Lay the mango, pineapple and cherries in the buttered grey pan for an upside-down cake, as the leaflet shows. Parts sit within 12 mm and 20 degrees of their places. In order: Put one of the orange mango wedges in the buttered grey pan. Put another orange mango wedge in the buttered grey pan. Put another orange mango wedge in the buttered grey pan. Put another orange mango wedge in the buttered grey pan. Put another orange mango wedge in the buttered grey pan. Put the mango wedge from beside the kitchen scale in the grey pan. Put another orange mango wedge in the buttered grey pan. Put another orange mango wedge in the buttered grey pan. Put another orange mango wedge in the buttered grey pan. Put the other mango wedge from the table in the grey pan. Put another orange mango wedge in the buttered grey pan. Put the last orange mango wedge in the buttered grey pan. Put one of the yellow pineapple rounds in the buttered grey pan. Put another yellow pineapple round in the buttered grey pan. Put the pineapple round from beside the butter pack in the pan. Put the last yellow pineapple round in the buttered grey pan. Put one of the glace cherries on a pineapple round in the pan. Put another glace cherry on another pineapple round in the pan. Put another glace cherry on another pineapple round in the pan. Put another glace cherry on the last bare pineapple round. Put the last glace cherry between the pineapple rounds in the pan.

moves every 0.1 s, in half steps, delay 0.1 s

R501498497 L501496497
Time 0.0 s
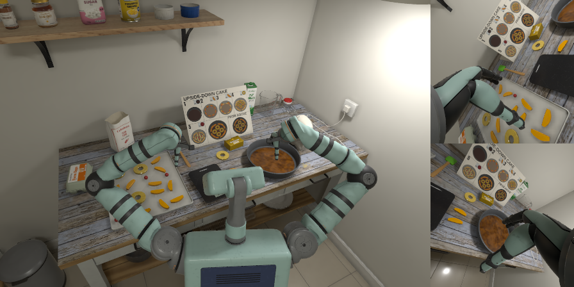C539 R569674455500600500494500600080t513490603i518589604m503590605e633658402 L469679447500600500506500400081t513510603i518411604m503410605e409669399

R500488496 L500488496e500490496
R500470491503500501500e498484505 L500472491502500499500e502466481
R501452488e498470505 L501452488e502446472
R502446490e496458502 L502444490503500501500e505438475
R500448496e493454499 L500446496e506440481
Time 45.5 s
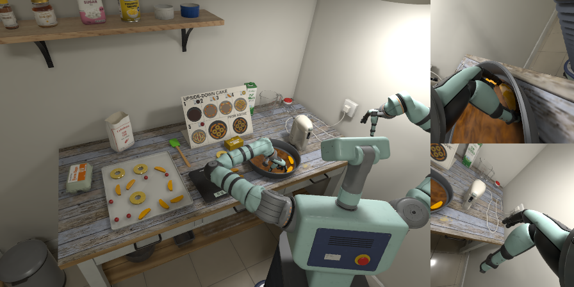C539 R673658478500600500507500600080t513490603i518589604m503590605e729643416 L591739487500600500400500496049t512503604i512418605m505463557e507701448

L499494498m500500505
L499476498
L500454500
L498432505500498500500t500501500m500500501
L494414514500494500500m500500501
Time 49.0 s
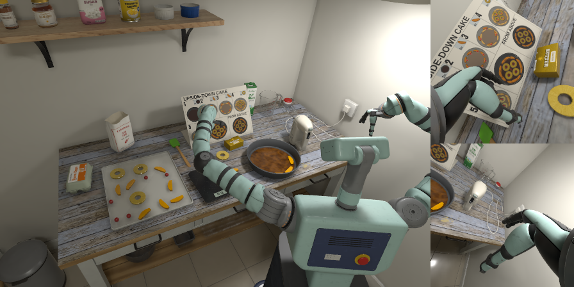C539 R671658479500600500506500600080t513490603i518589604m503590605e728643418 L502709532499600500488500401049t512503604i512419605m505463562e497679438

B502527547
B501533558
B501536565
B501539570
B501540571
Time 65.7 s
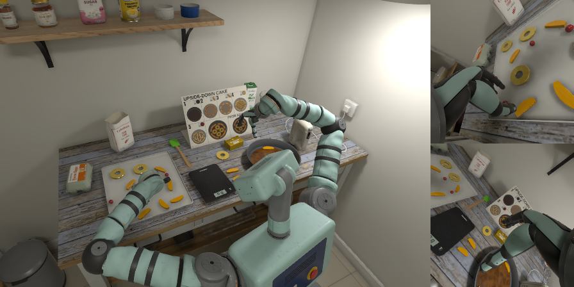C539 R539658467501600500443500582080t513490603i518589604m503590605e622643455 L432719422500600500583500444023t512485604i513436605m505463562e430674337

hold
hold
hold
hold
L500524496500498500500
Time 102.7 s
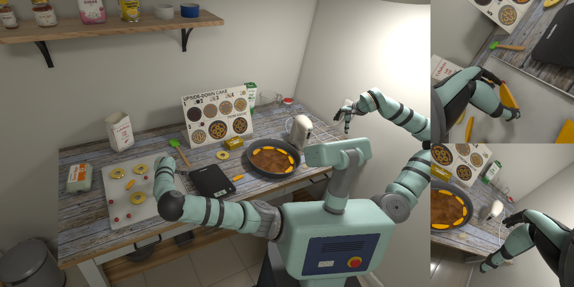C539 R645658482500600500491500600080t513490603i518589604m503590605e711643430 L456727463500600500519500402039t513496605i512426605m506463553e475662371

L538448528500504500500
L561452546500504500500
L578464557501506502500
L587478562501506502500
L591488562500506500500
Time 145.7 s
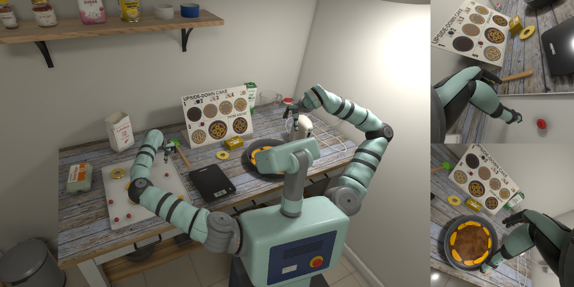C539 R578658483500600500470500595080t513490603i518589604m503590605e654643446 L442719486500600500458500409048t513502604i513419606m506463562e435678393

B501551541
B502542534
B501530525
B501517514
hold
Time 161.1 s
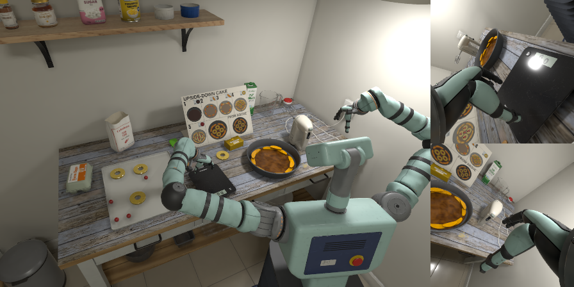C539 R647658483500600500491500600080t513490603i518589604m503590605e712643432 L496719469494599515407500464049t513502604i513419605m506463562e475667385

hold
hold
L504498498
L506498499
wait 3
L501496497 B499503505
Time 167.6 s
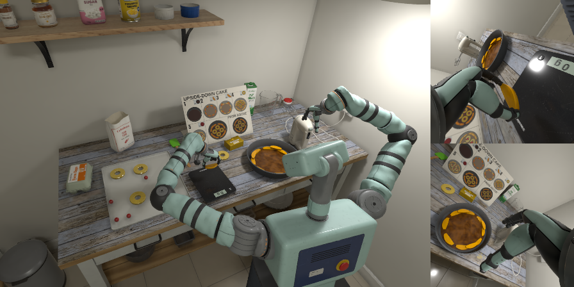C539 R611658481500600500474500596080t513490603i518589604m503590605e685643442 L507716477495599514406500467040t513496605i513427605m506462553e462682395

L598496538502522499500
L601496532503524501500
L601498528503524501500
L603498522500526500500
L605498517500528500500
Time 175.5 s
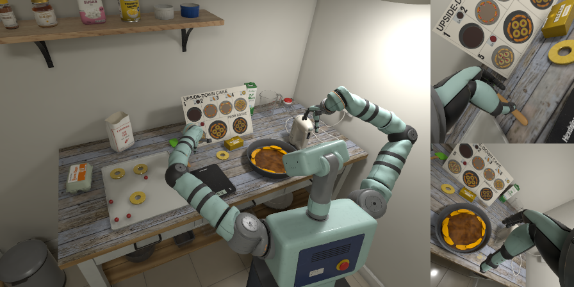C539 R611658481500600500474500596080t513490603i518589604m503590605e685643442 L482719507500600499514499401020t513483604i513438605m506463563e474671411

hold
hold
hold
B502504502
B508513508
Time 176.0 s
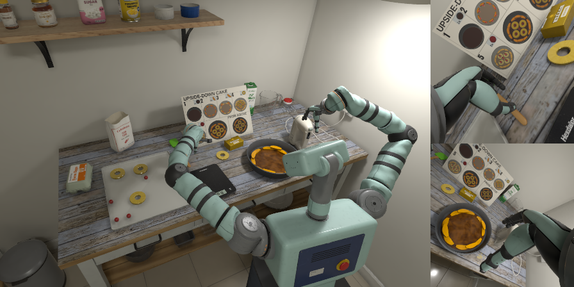C539 R611658481500600500474500596080t513490603i518589604m503590605e685643442 L483719507500600499514499401020t513483604i513438605m506463563e474671411

B516524515
B522535522
B527544527
B530548529
B531549529
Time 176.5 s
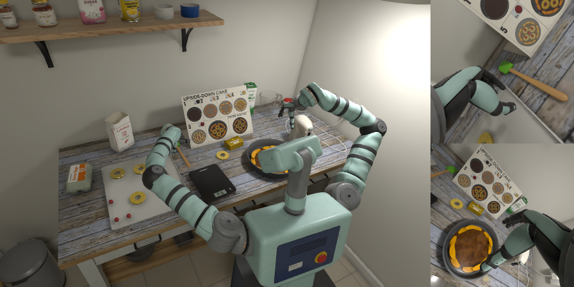C539 R576658489501600499465501594080t513490603i518589604m503590605e653643456 L446720504500600499523499403020t513483604i513438605m506463563e446671407

B529546528
B524540525
B519531519
B513519512
hold
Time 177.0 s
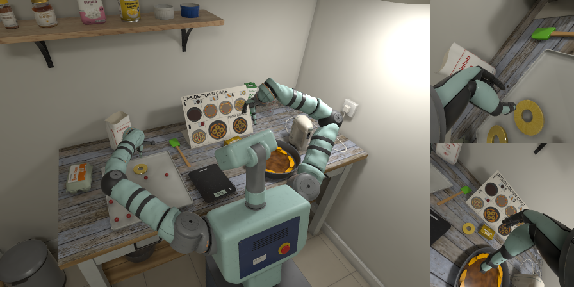C539 R542658493501600500458501591080t513490603i518589604m503590605e623643467 L411720497501600499531499405020t513483604i513438605m506463563e420670400

hold
L513490498501500502500
hold
hold
hold
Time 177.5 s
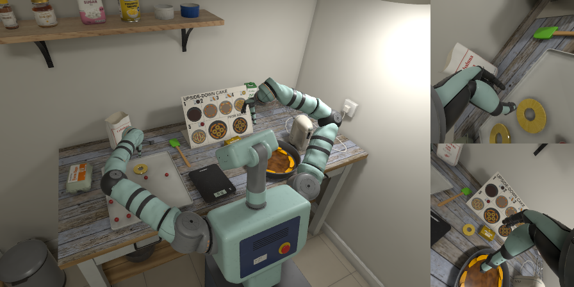C539 R544658493500600500458500591080t513490603i518589604m503590605e623643467 L413719497500600500531500405020t513483604i513438605m506463563e420671400

hold
hold
L505498497
L500522496
L495550494
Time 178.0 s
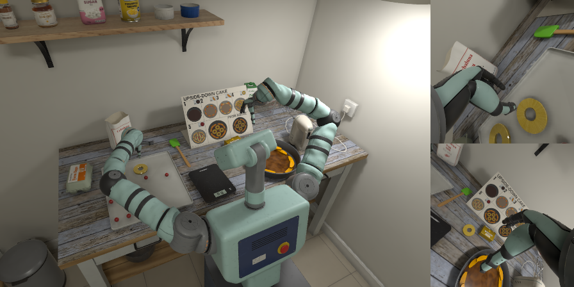C539 R544658493500600500458500591080t513490603i518589604m503590605e623643467 L413720497500600500531500405020t513483604i513438605m506463563e420671400

L495568494
L497574495t500498500i500502500
L502560495t500496500i500503500m500500499
L503540496t500498500i500501500m499500500
L504518498t500497500i500502500
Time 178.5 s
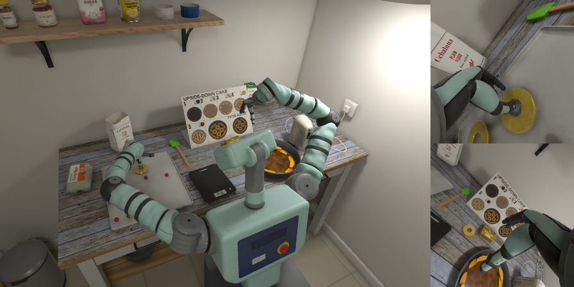C539 R544658493500600500458500591080t513490603i518589604m503590605e623643467 L412739496500600499531500405017t513481604i513440605m506463562e419680401

Lt500501500i499500500
hold
L501496497t500498500i500502500
Lt500492500i501508500
Lt500498500i501504500
Lt500495499i500506499m500500499
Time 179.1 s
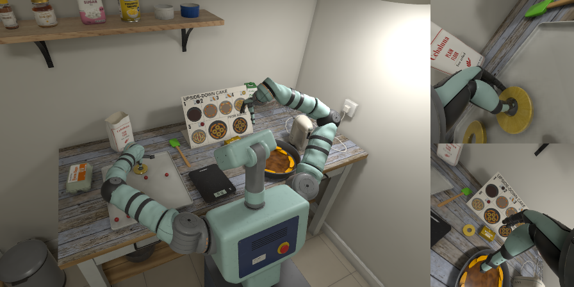C539 R544658493500600500458500591080t513490603i518589604m503590605e623643467 L412739496500600500531500405010t513477605i513444605m505463562e419680401

Lt501491498i501508498m501500497
Lt501489497i501510497
Lm500500497
Li501509497m500500497
Lt500491498
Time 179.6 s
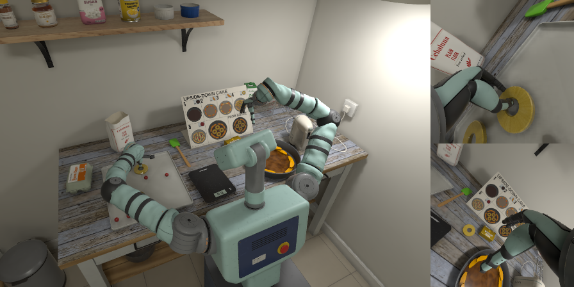C539 R544658493500600500458500591080t513490603i518589604m503590605e623643467 L412739496500600500531500405007t513475604i513446605m505463559e419680401

L501488497m500500497
L501478497
L501466497
L504454500m500500498
L515438504500498500500e509470504
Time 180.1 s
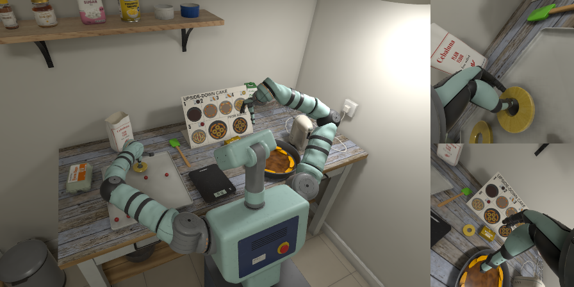C539 R544658493500600500458500591080t513490603i518589604m503590605e623643467 L412733496500600500531500405007t513475604i513447604m505463555e419677400

L530426507500494500500
L555430512500488500500m500499498
L578444517500484500500
R502498499 L593462512500482500500
L599478502500480500500
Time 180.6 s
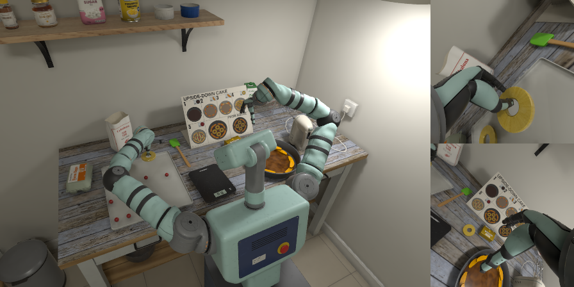C539 R544658493500600500458500591080t513490603i518589604m503590605e623643467 L429718499500600500542500409008t513475604i513447604m505462553e424667405

L600488486500478500500
L599494470500478500500e528462520
L592498456500480500500
L583502447500480500500
L565508447497482499500
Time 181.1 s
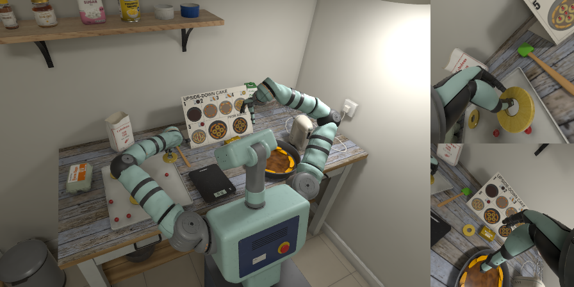C539 R544658493500600500458500591080t513490603i518589604m503590605e623642467 L454717491499600501559502420008t513475604i513447604m505462553e430657408

L547510456497488499500
L527508473499494498500
hold
hold
L499496498497500499500
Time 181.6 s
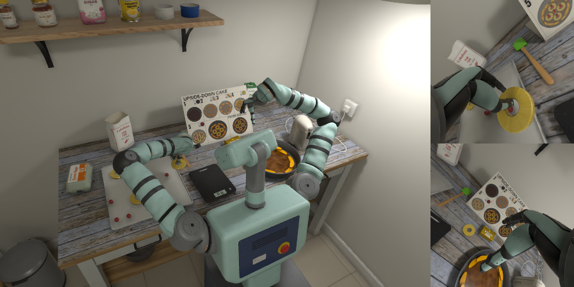C539 R544658493500600500458500591080t513490603i518589604m503590605e623642467 L461719485500600501564501423008t513475604i513447604m505462553e432654408

hold
hold
hold
B499494493
B496483479
B493471465
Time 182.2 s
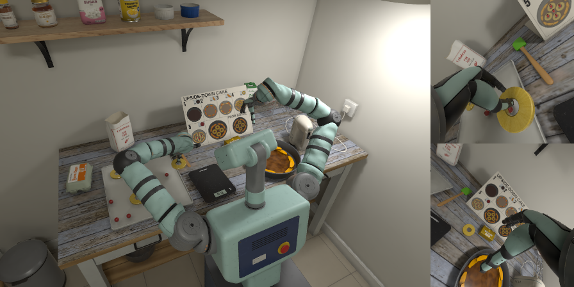C539 R545658493501600500458501591080t513490603i518589604m503590605e625642467 L462719486500600500563500423008t513475604i513447604m505462553e434654410

B491460453
B489451443
B486444435
B485441430
B484440428
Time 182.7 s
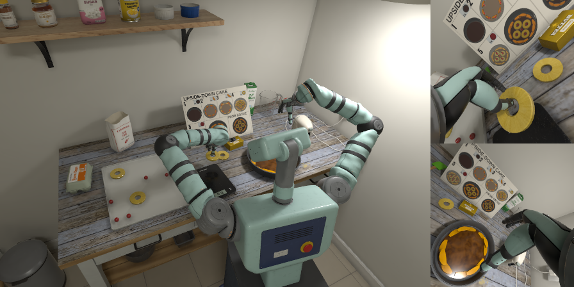C539 R601658496500600499479501598080t513490603i518589604m503590605e677642449 L518719506500600499545500411008t513475604i513447604m505462553e478654440

B484441430
B486445434
B488452442
B490460453
B493470465
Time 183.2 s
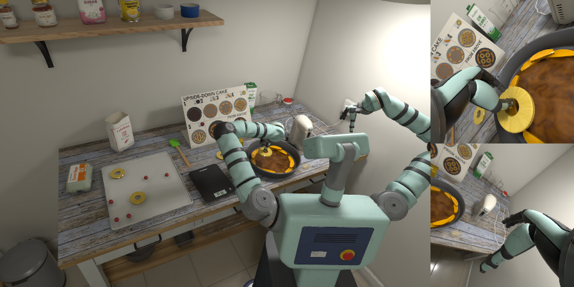C539 R662658482499600500504500600080t513490603i518589604m503590605e722642420 L584719512499600500522500402008t513475604i513447604m505462553e526654458

B496482479
hold
L491500500
hold
hold
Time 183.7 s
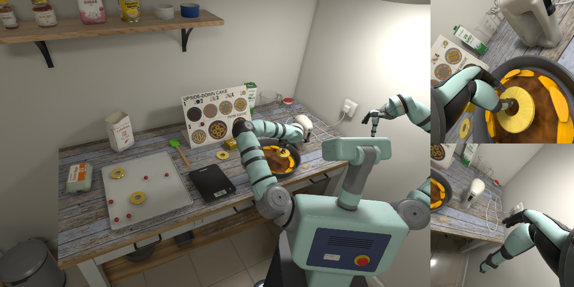C539 R673658477500600499509501600080t513490603i518589604m503590605e728642415 L597719512500600500517500401008t513475604i513447604m505462553e534655460

hold
hold
hold
hold
L479492511
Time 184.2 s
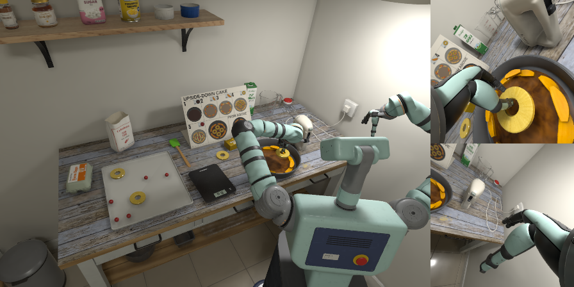C539 R674658477500600500509500600080t513490603i518589604m503590605e728642415 L598719512499600500517500401008t513475604i513447604m505462553e534654460

L465486524
L471490544
L488504557
L524536544502498499500
L550564524502498499500
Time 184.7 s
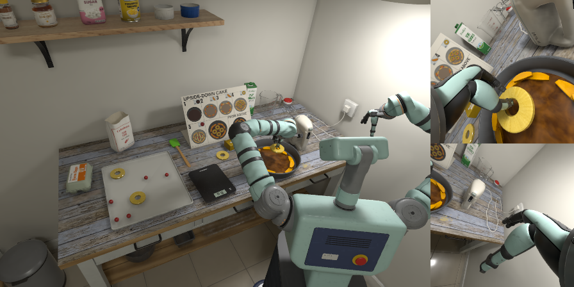C539 R673658477500600500509500600080t513490603i518589604m503590605e728642415 L593719522500600499517499401008t513475604i513447604m505462553e535659462

L542576508
L520574499
L504558496
L498538496
L498518496
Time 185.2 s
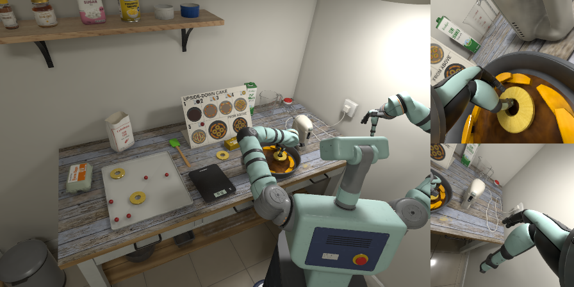C539 R673658477500600500509500600080t513490603i518589604m503590605e728642415 L600738524500600500518500402008t513475604i513447604m505462553e542669467

hold
Lt501490497i501508498
hold
L499498498
hold
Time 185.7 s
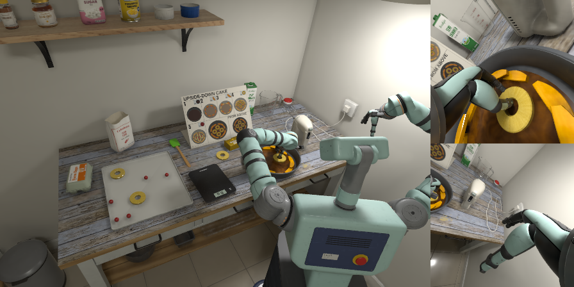C539 R673658477500600500509500600080t513490603i518589604m503590605e728642415 L600739524500600500518500402008t513474604i513446605m505462553e542670467

L499498498
L500500500
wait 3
Lt501495499i501504499
Lt500499500i500500501
Lt500501500i500499500
Lt500502500i500498500
Lt500502500i500497500
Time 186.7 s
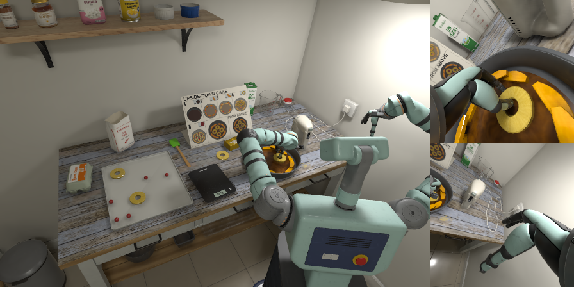C539 R673658477500600500509500600080t513490603i518589604m503590605e728642415 L600739525500600500518500402010t512476604i513445605m505462553e542670467

Lt500503500i500497500
Lt501506500i500494500m500501504
Lt501508500i500492500m500500505
Lt501508500i500492500m500500505
Lt500507501i499494501m500500505
L498488496i499496501m500500504
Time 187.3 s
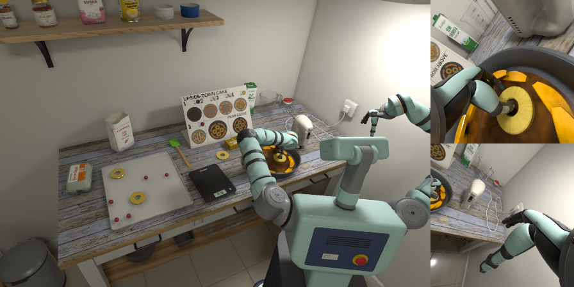C539 R673658477500600500509500600080t513490603i518589604m503590605e728642415 L600740525500600500518500402020t513483604i513438605m505463558e542670467

L498468496t500499500i500499500m500501504
L495442498t500493499i500506499m500500501
L491418500500502500500t500488498i501510498m500500498e490456485
L477406503500508500500t500498500i500501500m500500501
L456406506500516500500t500503501
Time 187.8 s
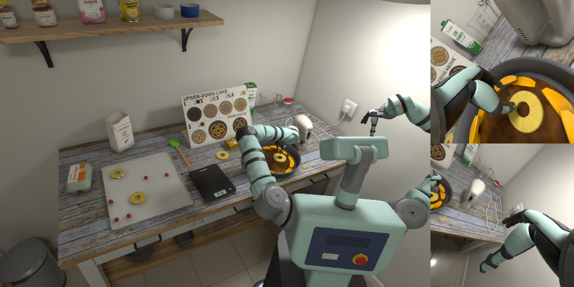C539 R673658477500600500509500600080t513490603i518589604m503590605e728642415 L599726525500600500516500401013t513478604i513442604m505463560e538661464

L434422511500524500500m500500502
L412444517500532500500
L400466519500536500500
L395480519500536500500
L397490518500536500500
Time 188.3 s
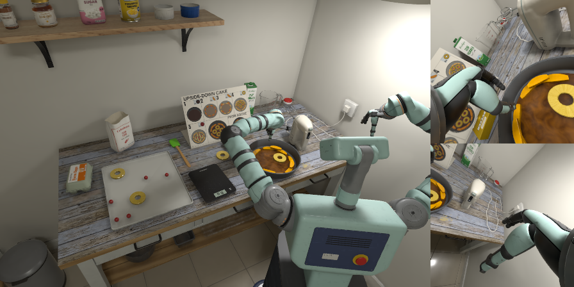C539 R673658477500600500509500600080t513490603i518589604m503590605e728642415 L577710530500600500489500401020t513483605i513438605m505463562e517662454

L397496518500538500500
L400498519500538500500
L404498519500534500500
L416496515501530502500
L434496511501524502500
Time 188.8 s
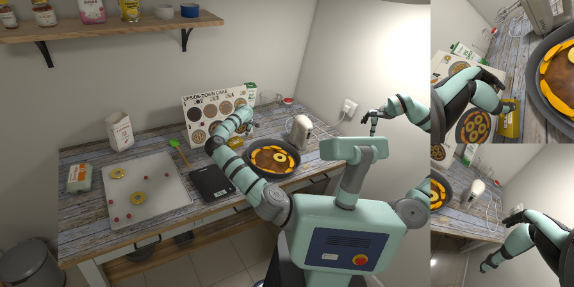C539 R673658477500600500509500600080t513490603i518589604m503590605e728642415 L549710536501600500456500410020t513483605i513438605m505463562e506669448

L458498505501516502500
hold
L499496498500502500500
hold
hold
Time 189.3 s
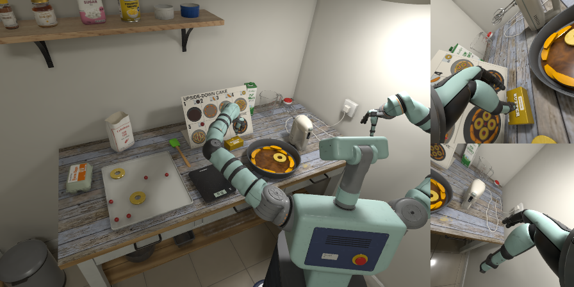C539 R673658477500600500509500600080t513490603i518589604m503590605e728642415 L542710537501600500447500415020t513483605i513438605m505463562e506671449

B500502501
B499509504
B499518509
B498528514
B497537519
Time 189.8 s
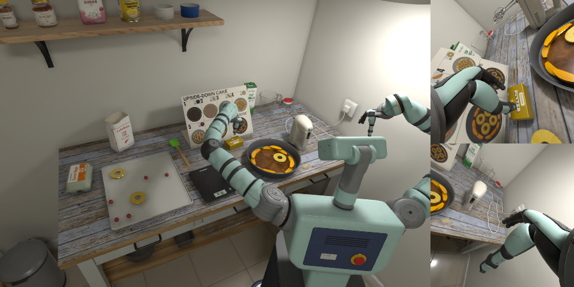C539 R667658478499600500507500600080t513490603i518589604m503590605e719642418 L534709536500600500449500414020t513483605i513438605m505463562e496671446

B496545523
B495552526
B495557529
B494562531
B493565533
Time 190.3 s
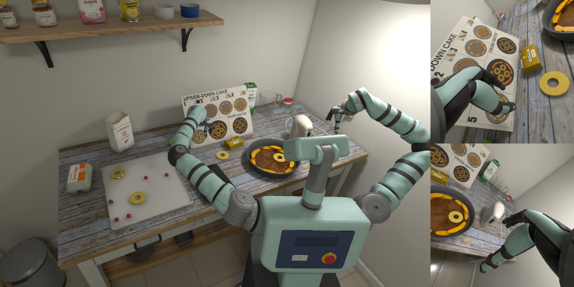C539 R626658482500600500497500600080t513490603i518589604m503590605e684642428 L489709526500600500458500409020t513483605i513438605m505463562e459671432

B493567534
B494567534
B494565533
B494563532
B494559530
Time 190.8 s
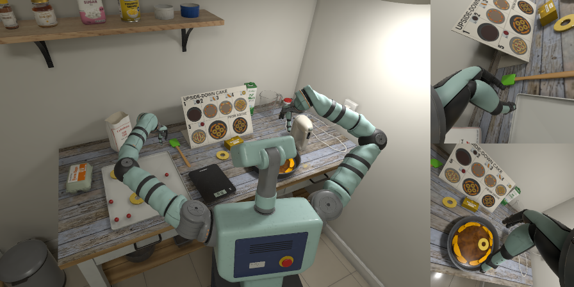C539 R573658481500600500484501599080t513490603i518589604m503590605e639642435 L432710508501600500470500405020t513483605i513438605m505463562e415671410

B495553527
B496547524
B497539520
B497530515
B498522511
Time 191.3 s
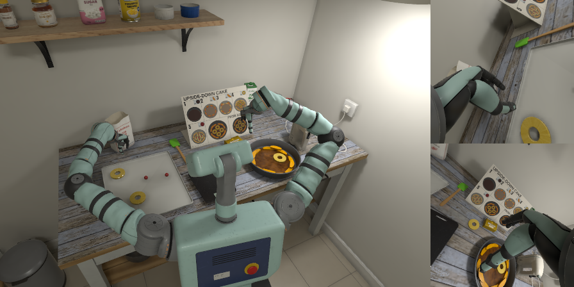C539 R536658476501600500475500597080t513490603i518589604m503590605e609642436 L393710489501600500479500402020t513483605i513438605m505463562e388671393

B499512506
hold
hold
hold
hold
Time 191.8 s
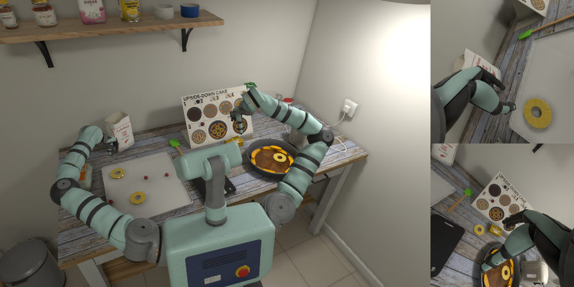C539 R532658476500600499474500597080t513490603i518589604m503590605e605642436 L388709486500600500480500402020t513483605i513438605m505463562e384671391

hold
hold
hold
hold
L503522501
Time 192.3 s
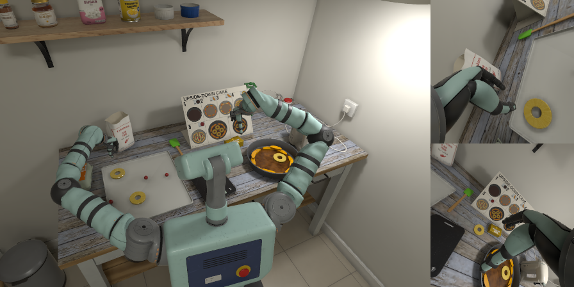C539 R531658475500600500474500596080t513490603i518589604m503590605e605642436 L387710486501600500480500402020t513483605i513438605m505463562e384671391

L504550503
L502572504
L499586503
L500584500501500502500
L502574499t500499500i500502501
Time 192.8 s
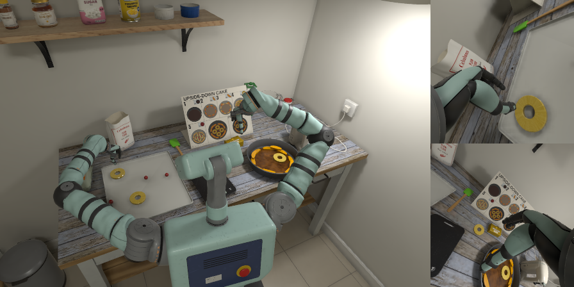C539 R531658476500600500474500597080t513490603i518589604m503590605e605642436 L387725487501600500480500402020t513483605i513438605m505463562e384678392

L503556496t500495499i500502500
L503536496t501491498i501507499m500500498
L501516497t500499500i500501500m499500500
Lt500502500m500500501
hold
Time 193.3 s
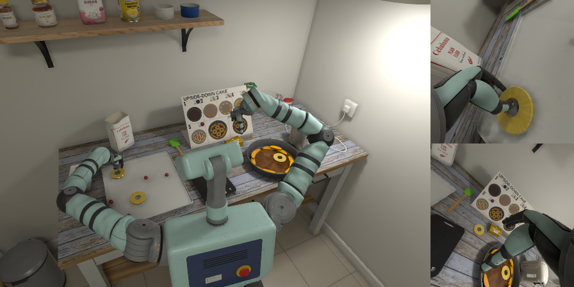C539 R531658475500600500474500597080t513490603i518589604m503590605e605642436 L387739487500600500480500402013t513478604i513442605m505463561e384684392

Lt500499500i500502500
L502498499t500494500i500505500
Lt500491500
Lt500496500i500505500
Lt500501500i500502500
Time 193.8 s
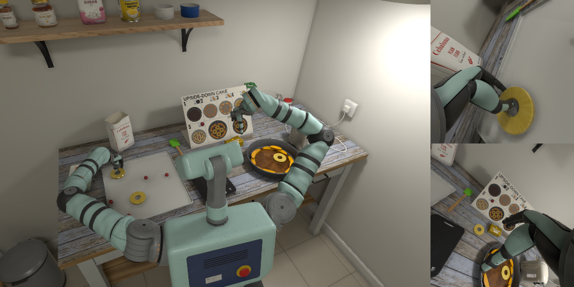C539 R531658476500600500474500597080t513490603i518589604m503590605e605642436 L387739488500600500480500402009t513475604i513443606m506463563e384684392

Lt500499499i501506498m500500499
Lt500494498i501510497m500500497
Lt501490497i502511497
Lt501489497i501509498m500500497
Lm500500497
